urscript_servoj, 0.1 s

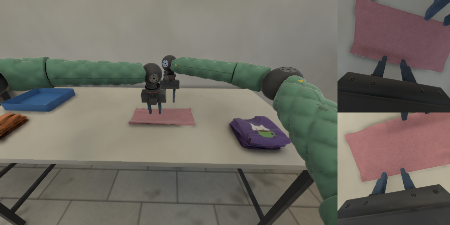R joints 98 22 -95 75 -73 97 -124, 878 -36 71, -21 1 -98, 5 100 0, 38. L joints 106 33 -101 108 92 -80 72, 756 44 73, 17 -1 -98, -4 -100 0, 38. Torso joints 462. Base. Camera 153 -3 443, 85 -3 -53, -4 -100 0
servoj([1.7105, 0.3904, -1.6578, 1.3174, -1.2674, 1.6846, -2.1641]) # right
rq_move(167) # right
servoj([1.8417, 0.5828, -1.7605, 1.8862, 1.5973, -1.4047, 1.2523]) # left
rq_move(167) # left
set_torso([0.462])
set_base([0.000, 0.000, 0.0000])

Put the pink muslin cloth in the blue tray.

servoj([1.7048, 0.3560, -1.6717, 1.3051, -1.2651, 1.6610, -2.1481]) # right
servoj([1.8304, 0.5438, -1.7705, 1.8725, 1.5867, -1.3893, 1.2787]) # left
set_base([0.000, 0.000, 0.0002])
